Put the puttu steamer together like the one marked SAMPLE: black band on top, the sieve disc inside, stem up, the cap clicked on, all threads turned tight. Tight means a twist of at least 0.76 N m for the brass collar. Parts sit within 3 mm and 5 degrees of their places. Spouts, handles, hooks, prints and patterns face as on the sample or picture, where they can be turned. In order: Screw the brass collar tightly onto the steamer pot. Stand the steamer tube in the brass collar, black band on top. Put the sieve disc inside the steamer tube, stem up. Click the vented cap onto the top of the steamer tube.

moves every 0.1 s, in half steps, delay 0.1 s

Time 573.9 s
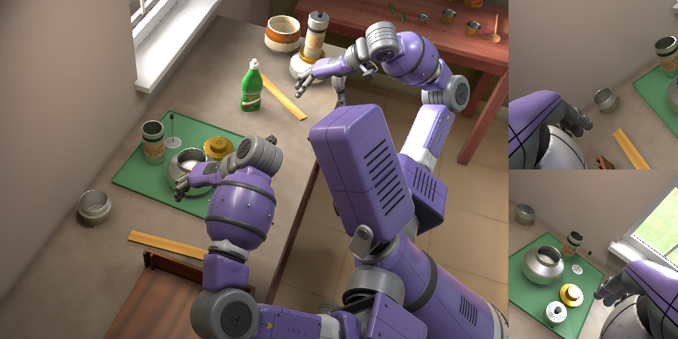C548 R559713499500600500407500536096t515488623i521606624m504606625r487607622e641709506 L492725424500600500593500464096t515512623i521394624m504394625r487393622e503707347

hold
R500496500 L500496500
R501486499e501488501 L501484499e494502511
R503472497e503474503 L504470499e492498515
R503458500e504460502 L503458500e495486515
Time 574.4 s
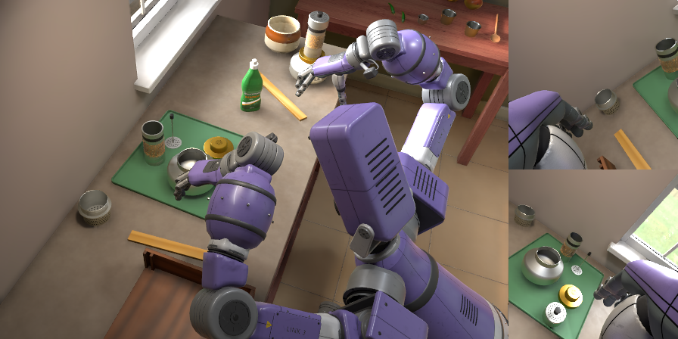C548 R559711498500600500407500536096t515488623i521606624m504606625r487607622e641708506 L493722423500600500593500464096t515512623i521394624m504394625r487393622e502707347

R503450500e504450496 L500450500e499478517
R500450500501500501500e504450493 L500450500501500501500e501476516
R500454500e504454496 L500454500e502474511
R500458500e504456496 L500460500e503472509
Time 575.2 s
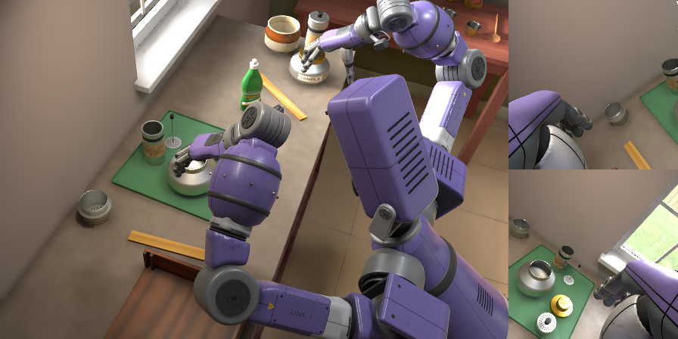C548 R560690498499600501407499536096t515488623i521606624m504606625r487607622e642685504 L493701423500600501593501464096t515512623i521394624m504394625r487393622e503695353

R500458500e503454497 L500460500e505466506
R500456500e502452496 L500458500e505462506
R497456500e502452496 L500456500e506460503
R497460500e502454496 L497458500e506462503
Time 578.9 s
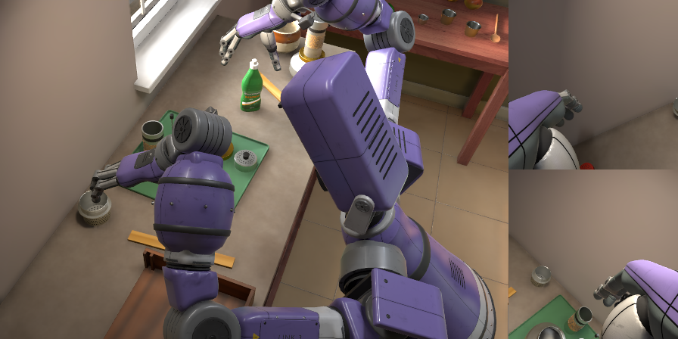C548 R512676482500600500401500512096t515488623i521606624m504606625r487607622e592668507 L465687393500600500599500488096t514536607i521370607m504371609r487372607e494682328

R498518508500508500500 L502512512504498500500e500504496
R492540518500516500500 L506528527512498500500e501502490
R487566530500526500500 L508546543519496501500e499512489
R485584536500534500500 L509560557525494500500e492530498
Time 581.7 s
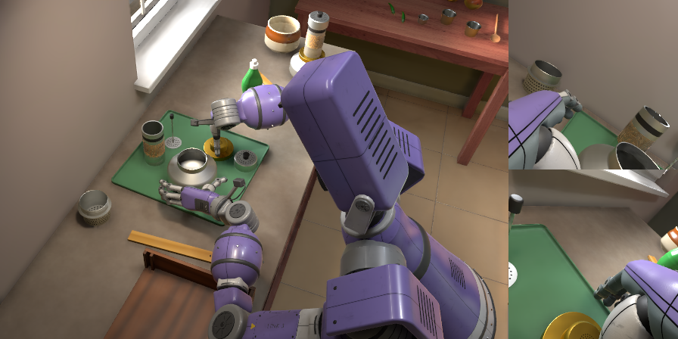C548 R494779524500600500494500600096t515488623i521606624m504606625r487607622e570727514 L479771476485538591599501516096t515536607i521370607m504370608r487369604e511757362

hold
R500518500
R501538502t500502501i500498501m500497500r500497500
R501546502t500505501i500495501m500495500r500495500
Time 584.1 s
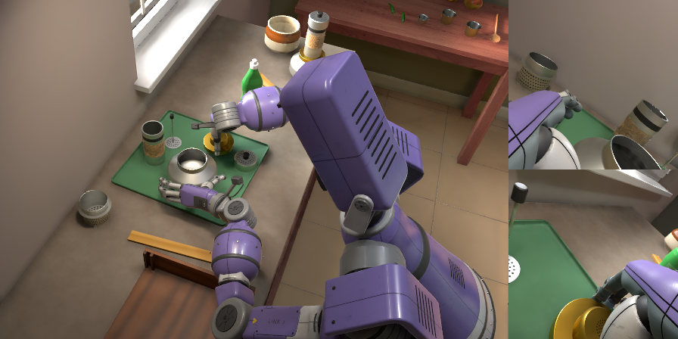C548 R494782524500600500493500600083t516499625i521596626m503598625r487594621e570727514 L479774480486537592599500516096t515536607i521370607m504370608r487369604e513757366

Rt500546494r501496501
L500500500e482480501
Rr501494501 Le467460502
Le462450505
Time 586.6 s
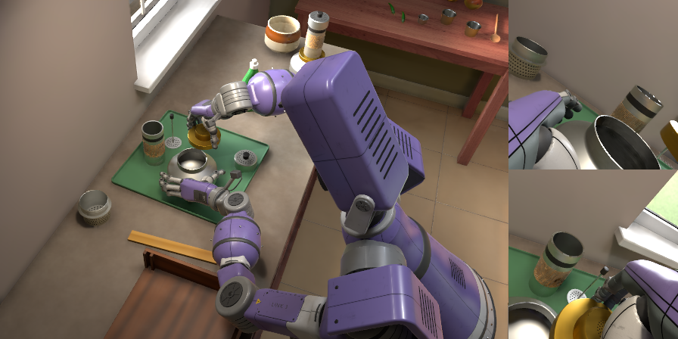C548 R484757504500600500428500570083t515498625i521596626m504598625r488593622e571720516 L478778489486537592599500516096t515537606i521370607m504370608r487369604e514753376

R473504447500466500500
R478514460498474501500
R487522477498482501500 Lt500499501
R495516491500484500500t501546495i498473500m502484499r500494500
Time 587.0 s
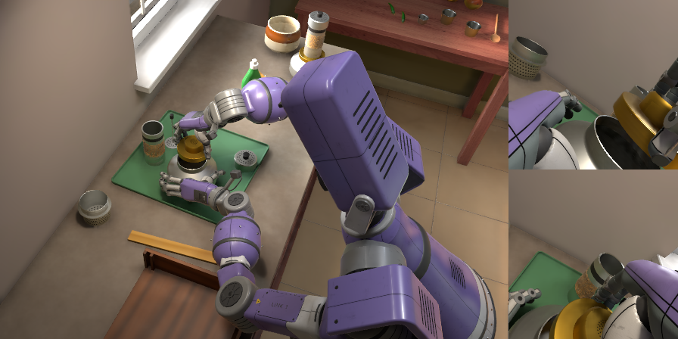C548 R478759493500600500414500551083t515498625i521596626m504598625r488593622e566725514 L478778489486537592599500516096t514536605i521370607m504370608r487369604e514753376

R501506497500482500500
R502500499500482500500 Lt500499501
R500498500500482500500
R500498500500488500500 Lt501499501
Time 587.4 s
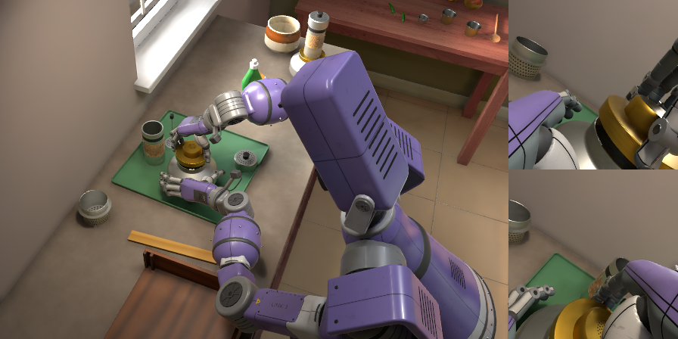C548 R477761491500600500408500539083t515498625i521596626m504597625r487593622e568724514 L478778489486537592599500516096t515536606i521370607m504370608r487369604e514753376

hold
R500498500
hold
L500502500
R500500500 Lt500500501
R500502500e503490498 L500502500e508490502
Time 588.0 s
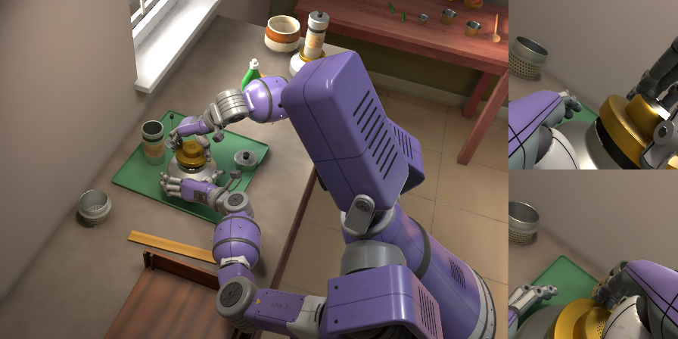C548 R477761492500600500406500535083t515498625i521596626m504597625r487593622e569723515 L478779489485537592599500516096t516536606i521370607m504370608r487369604e514753376

Re505482497 Lt499500500e515480506
Re505476497 Le517476506
R502502499e505480497 L500502500t499500500e516478507
R500496500e503482498 Le513480507
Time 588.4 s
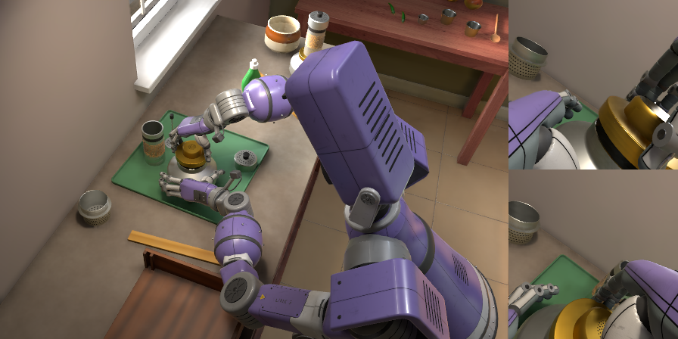C548 R477761492500600500406500535083t515498625i521596626m504597625r487593622e569720514 L478779489485537592599500516096t516536606i521370607m504370608r487369604e516749376

Re503488498 L500498500
L500500500t499500500
hold
Lt499500499
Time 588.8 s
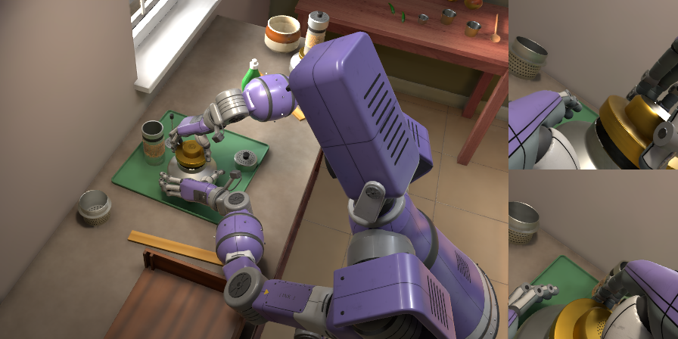C548 R477761492500600500406500535083t515498625i521596626m504597625r487593622e570717514 L478779489486537592599500516096t515536607i521370607m504370608r487369604e518746377

hold
hold
R503504498504500507500 Lt499499500
R506508494508500514500
R508510493505500513500
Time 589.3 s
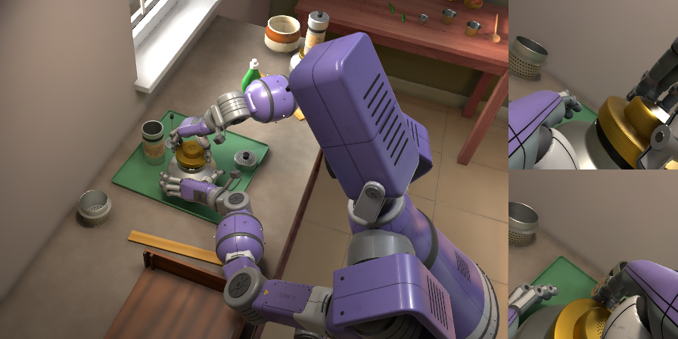C548 R478762491497600502406497535083t515498625i521596626m504597625r487593622e570717514 L478779489486537592599500516096t515537605i521370607m504370608r487369604e518746377

R504508495503500510500
R498506501 Lt499499501
R495504503
R493502504497500495500
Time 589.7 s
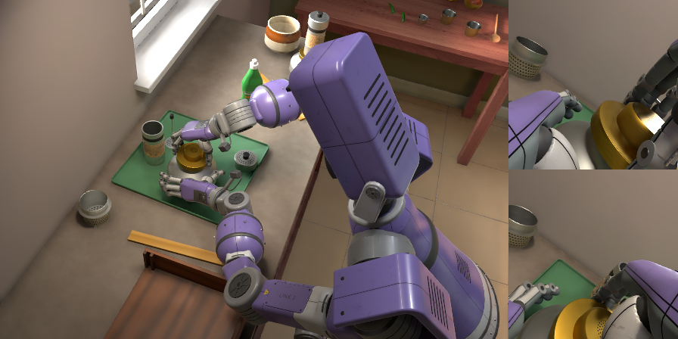C548 R478764491491600504407490535083t515498625i521596626m504597625r487593622e573716515 L478778489486537592599500516096t515537605i521370607m504370608r487369604e518746377

R495502503495500491500 Lt499498501
R497502502496500489500
R498504501496500489500 Lt499499501
R500506500496500493500
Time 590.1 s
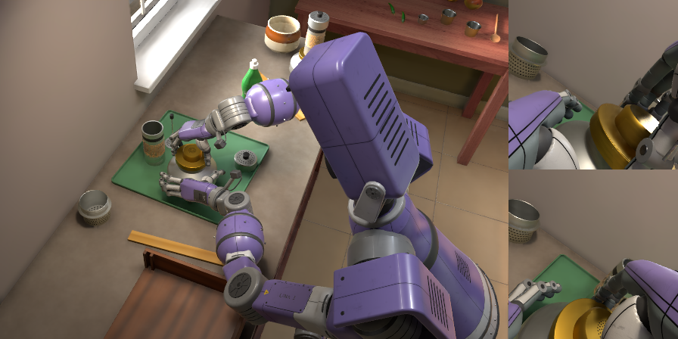C548 R477765491498600501406497535083t515498625i521596626m504597625r487593622e571718514 L478778489486537592599500516096t515536605i521370607m504370608r487369604e518746377

R502508499
R502506499
Rt502546495i497474500r502494500
hold
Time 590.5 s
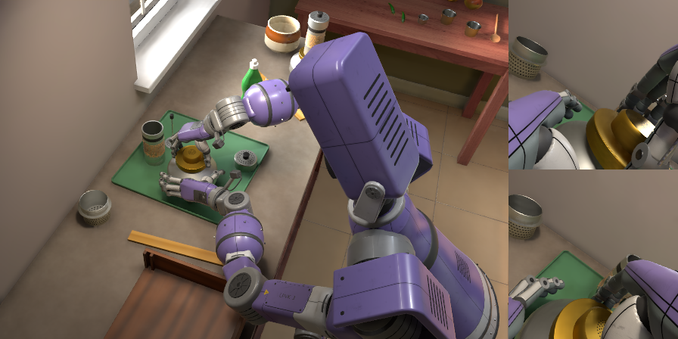C548 R477766491500600500406500535083t515498625i521596626m504597625r488593622e570719514 L478778489486537592599500516096t515536606i521370607m504370608r487369604e518746377

hold
Lt500500501i500506505m500506505r500506505
Lt500500501i500512509m500511509r500511509
Lt500499500i500513510m500512510r500512510
Lt500500499i500512509m500512509r500512509
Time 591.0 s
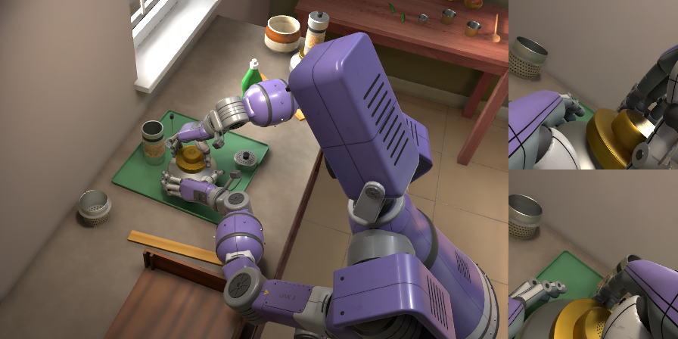C548 R477766491500600500406500535083t515498625i520596626m504597625r488593622e570719514 L478779489485537592599500516096t515537607i521379614m504378615r487377611e518746377

Lt500497502i500499499m500499499r500504503
Lt500494505i500497497m500497497
R500498500500514500500 Lt499491507i500501499m500501499r500500499
R499498498500536500500 Lt499492506i500503502r500503502
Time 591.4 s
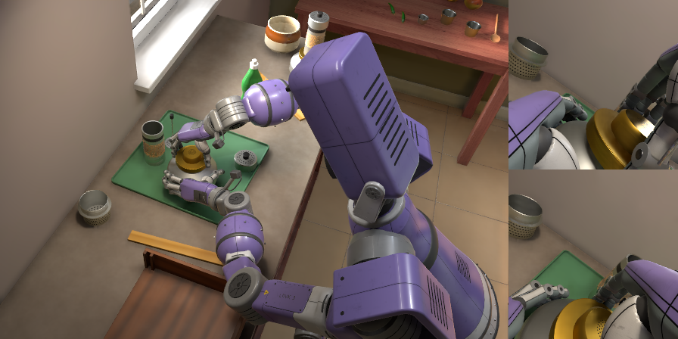C548 R477766491500600500407500536083t515498625i520596626m504597625r488593622e570719514 L478778489485537592599500516096t516534608i521382616m504380617r487384616e518746377

R497500499500560500500 Li500503502r500503502
R497500502500582500500 Lr500501500
R498500501500596500500e424544462 Lm500502501r500502501
R497500499500598500500e415512467
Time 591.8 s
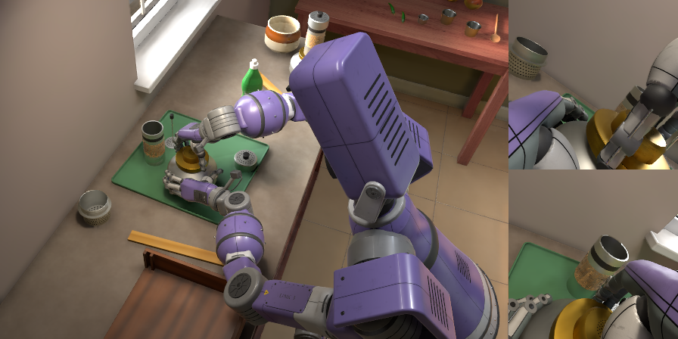C548 R477766492500600499434500575083t515498625i520596626m504598625r488593622e562727509 L478778489486537592599500516096t516531611i521384617m504382618r487385617e518746377

R498500501500592500500e418488472 Lt499497502r500501500
R498500501499580498500e431476479 Lr500502501
R497500499499570498500e436450488
R497500499500574500500e436422492 Lt500497502i500503502m500504502
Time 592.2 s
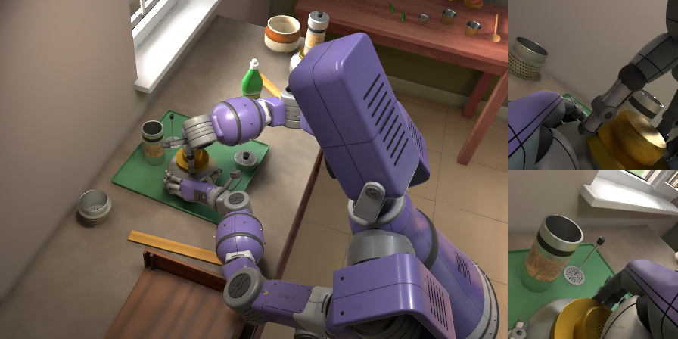C548 R476766492500600499490501600083t515499625i520596626m504598625r488594622e547726504 L478778489485537592599500516096t516529613i521384618m504382618r487385617e518746377

R500500500500582500500e435412486 Lr500503501
R501500502500590500500e439424477
R499500503497594499500e444444469 Lt498499500
R501500502497598499500e449458466 Lt498500500m500504501
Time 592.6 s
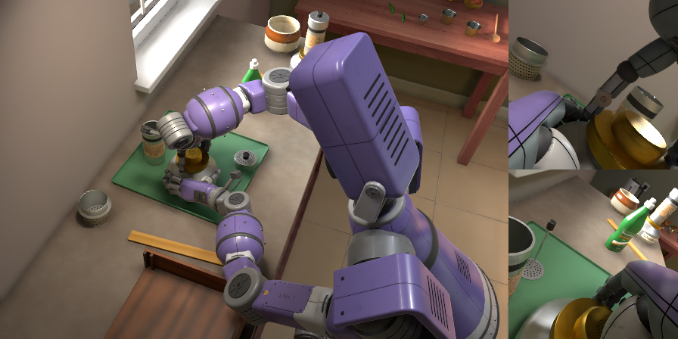C548 R476767493499600500549500587083t515499625i520596626m504598625r488594621e533710501 L478778489485537592599500516096t517527614i521385619m504383619r487386618e518746377

R501500502500600500500e455460465 Li499503501
R503500501500598500500e465464469
R503500501498600501500e472468474
R503500501498598501500t501545495i499473501m500484500r500495501e480480481
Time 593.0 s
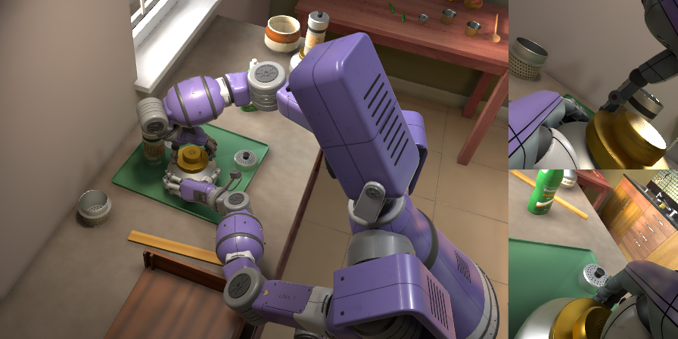C548 R477767494499600500594501533083t516498625i520596626m504598625r488593621e524702494 L478778489485537592599500516096t516528614i521385619m504383619r487386618e518746377

R500498500500596500500
R502500499500598500500
R503500498499596503500m501483500r501493500
R503500498499598503500
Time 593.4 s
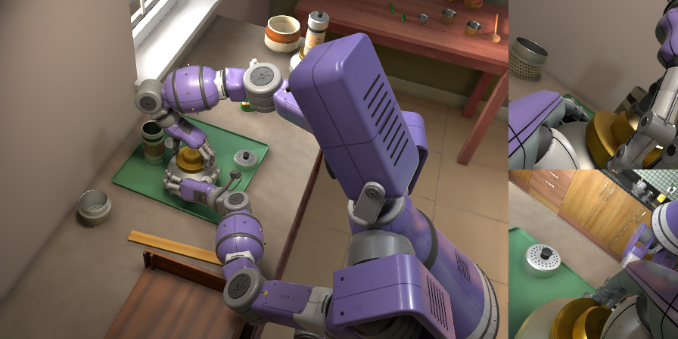C548 R478767494500600501593501463083t516499625i521596626m504598625r487593622e522701492 L478778489485537592599500516096t516528614i521385619m504383619r487386618e518746377

R502500499498598501500e543500540
R502500499500598500500
R503500496500596500500
R501500497499596503500
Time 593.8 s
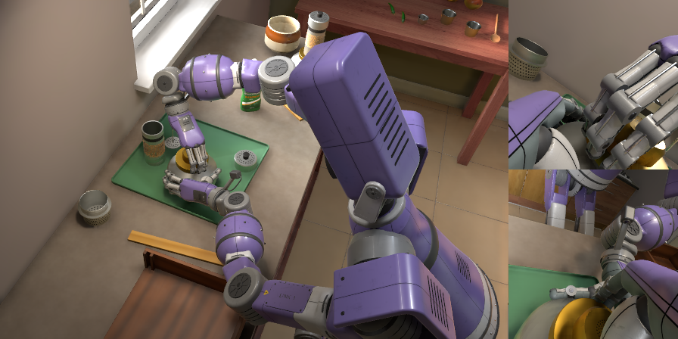C548 R479767493500600501545501411083t516498625i521596626m504598626r488593622e531702500 L478778489485537592599500516096t516528614i521385619m504383619r487386618e518746377

R501500497499596503500 Li500503501r501503501
R501500497500596500500
R501500497500596500500
R500500496500598500500
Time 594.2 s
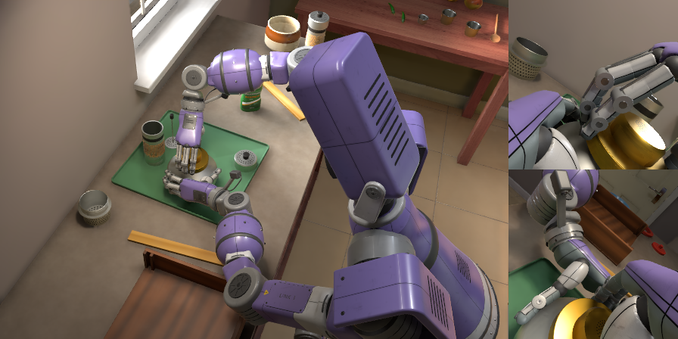C548 R479767492500600501477501403083t516498625i521596626m504597626r488593622e549701511 L478778489486537592599500516096t516528614i521385619m504383619r488386618e518746377

R498500497498600501500
R498500497498590501500t500545495r501495500
R499500498498574501500
R499500498498552501500
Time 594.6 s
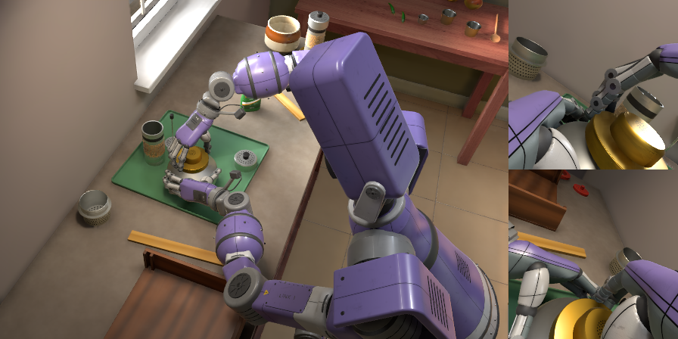C548 R479767492500600500420500439083t515498625i521596626m504598626r488593622e565699516 L478778489486537592599500516096t516528614i521385618m504383619r488386618e518746377

R497500499500526500500r501493501
R498498501500508500500
hold
R500500500
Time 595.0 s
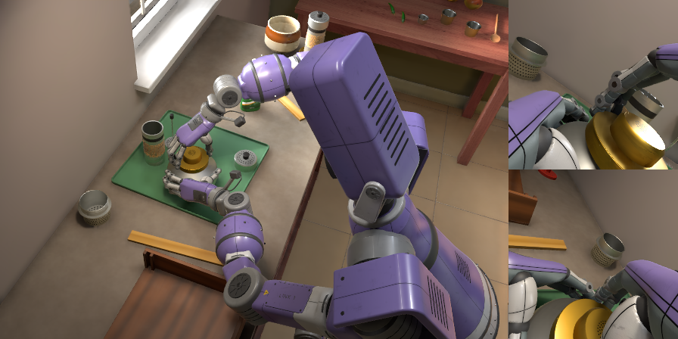C548 R478767491500600500411500454083t514498625i521596626m504597626r488593622e569699517 L478778489486537592599500516096t516528614i521385618m504383619r488386618e518746377

Rt501525500i499486501m501491500r501497500
Rt500502500i500499500m500499500r500499500
R498498501t500499500i500501500m500501500r500501500
R497496504t500499500i500502500m500502500r500502500
R497494504500488500500t500500501i500502500m500502500r500503500
R499496503500466500500t500499501i500502500m500503500r500503500
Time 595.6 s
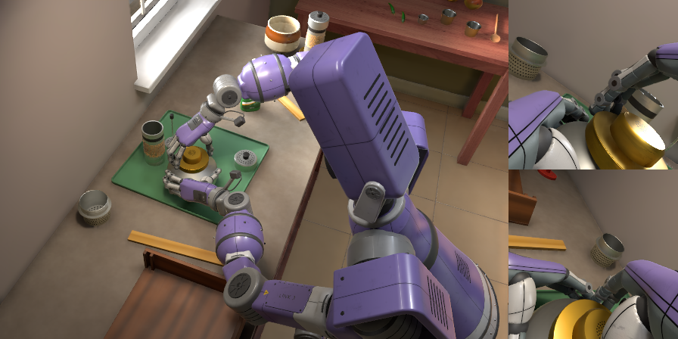C548 R478767492500600500411500454088t514495624i522598626m504599626r488594622e569699517 L478778489486537592599500516096t516528614i521385618m504383619r488386618e518746377

R501500502500440500500t500494499i500505499m500506500r500511500
R501502502500416500500t500494498i500505499
R501502502500404500500i499504499e428504481
R499500503500398500500i499502499m500502499
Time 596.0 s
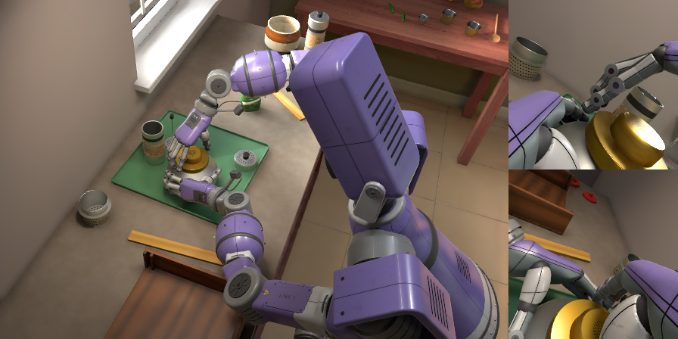C548 R478766492500600500437500423096t515490624i522603625m504605626r487605622e562700515 L478778489486537592599500516096t516528614i521385618m504383619r488386618e518746377

R499498503501398502500
R499500503502396499500
R500502504502396499500
R499502503502400499500
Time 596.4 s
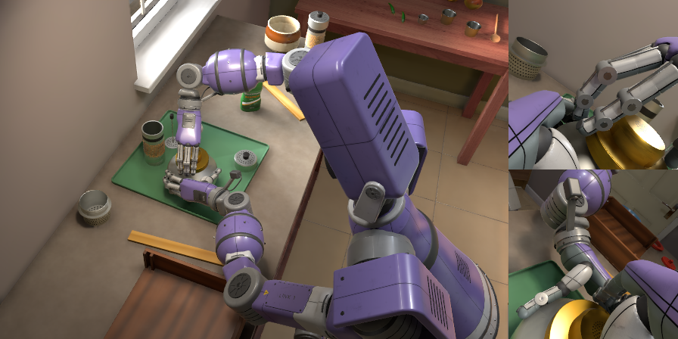C548 R478766493499600499507500400096t515488623i521602626m504606625r487606622e543702508 L478778489485537592599500516096t516528614i521385618m504383619r488386618e518746377

R499502503504400500500
R497500504504396500500
R497500504503398498500
R497500504503398498500e461484462
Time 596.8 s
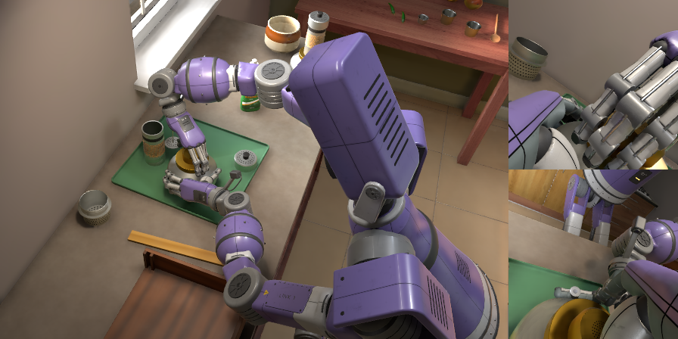C548 R478766493499600499573500431096t515488623i521601626m504607625r487606622e527703496 L478778489486537592599500516096t516528614i521385618m504383619r488386618e518746377

R497500504504406500500
R497500504503420501500e490472490
R499502503502446499500t500511502i500498500m500494500r500496499
R498502501502476499500i500492500m500489500r500490499
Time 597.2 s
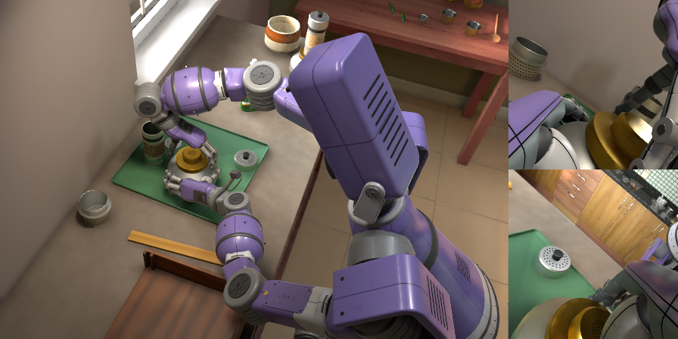C548 R478766493499600499600501493096t515488623i521601626m504607625r487606622e522699491 L478778489486537592599500516096t516528614i521385618m504383619r488386618e518746377

R500504500500494500500t500509501m500487500r500489500
R500506500t500506501i501502499m500499500r500496500
R500504500501510502500t501525502i500493503m500497501
R500504500500532500500t502542499i500481504m500492501r500502500
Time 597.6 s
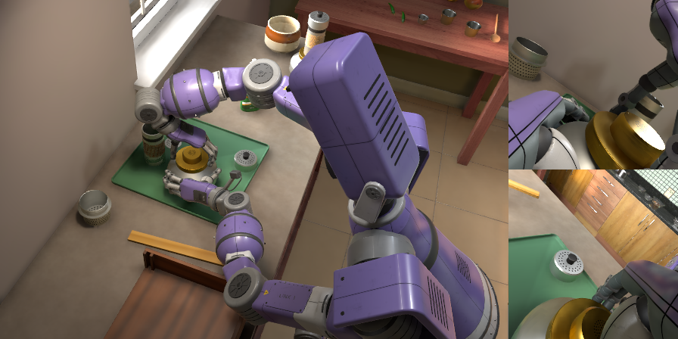C548 R478767493499600500600501504088t515496624i521599625m504599625r488596622e521698491 L478778489485537592599500516096t516528614i521385618m504383619r488386618e518746377

R503504501499554498500t503547495i499474503m500487500
R505506502500576500500i499473503m500486500
R504506500500588500500r500499500
R503508501498592501500t504547494
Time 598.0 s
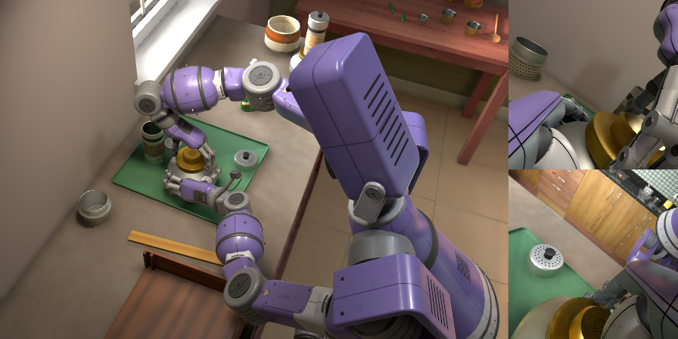C548 R478766493500600500595500469085t514498625i522598626m504598625r488597622e522700491 L478778489486537592599500516096t516528614i521386619m504383619r488386618e518746377

R503508501498592501500i498476502m500489500
R502508499501594502500
R502508499501588502500t506548495e561494553
R502506499498574501500
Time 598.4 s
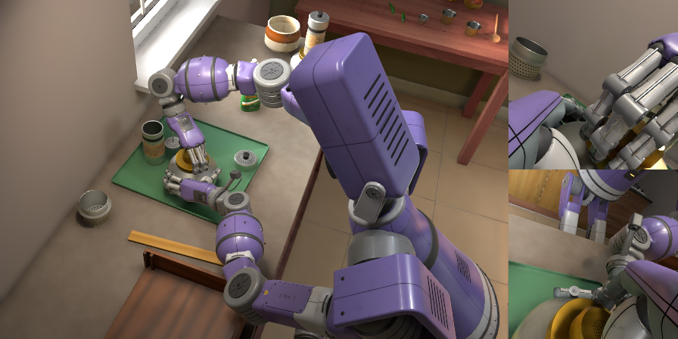C548 R478767493500600500556500417085t513497624i521598627m504597625r488596622e529702499 L478778489486537592599500516096t516528614i521385618m504383619r488386618e518746377

R502506499498556501500
R502508499501542502500
R502508499501534502500
R502508499500532500500
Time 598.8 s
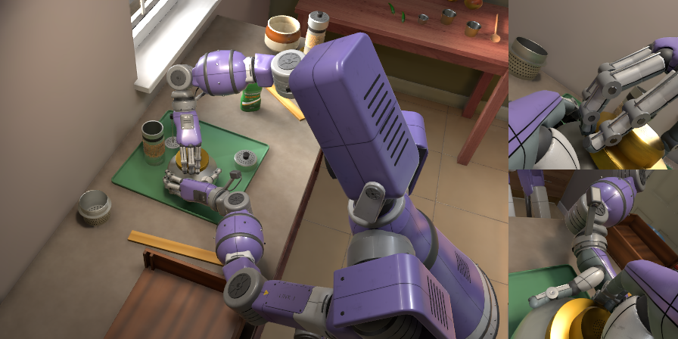C548 R478767493499600500516500401085t514497624i521597627m504597626r488596622e540701506 L478778489486537592599500515096t516528614i521386619m504383619r488386618e518746377

R502508499502532499500
R501508497502532499500
R501508497500532500500
R502508499500530500500
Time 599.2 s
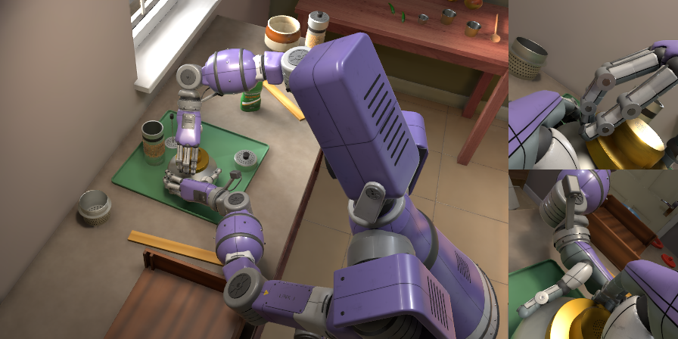C548 R478767493500600500490500400085t514497624i521597627m504597626r488596622e547700510 L478778489486537592599500515096t516528614i521386618m504383619r488386618e518746377

R501508497502530499500
R501508497502532499500
R501508497500532500500
R501508497500532500500
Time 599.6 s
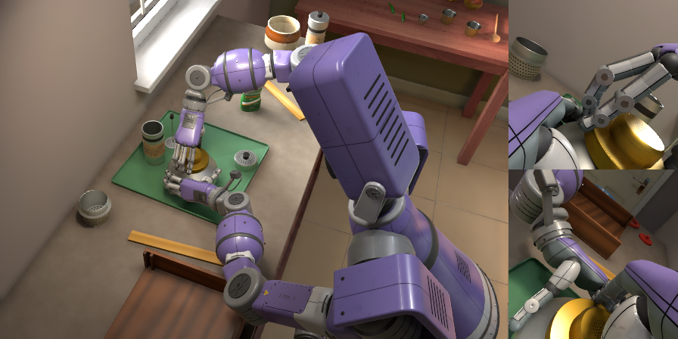C548 R478767492499600500471499404085t514497624i521597627m504597626r488596622e552700512 L478778489486537592599500515096t516528614i521385618m504383619r488386618e518746377

R499508498502530499500
R499508498502532499500
R499508498500526500500t507549495i498476502
R499508498500514500500
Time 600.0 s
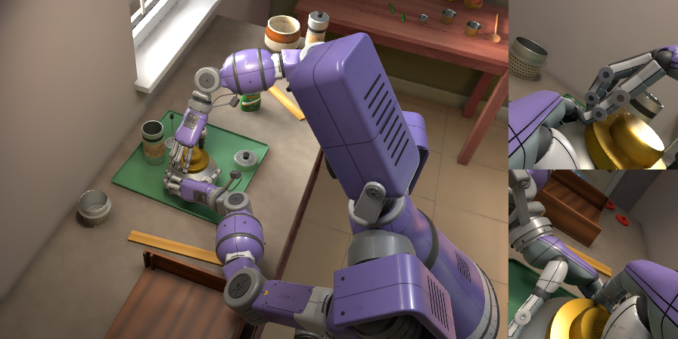C548 R478767492499600500451499413085t512497624i522597627m504597626r488596622e558699514 L478778489486537592599500515096t516528614i521386619m504383619r488386618e518746377

Rt510549495i497477502
hold
Rt511549495i496477502
R499508498502510499500
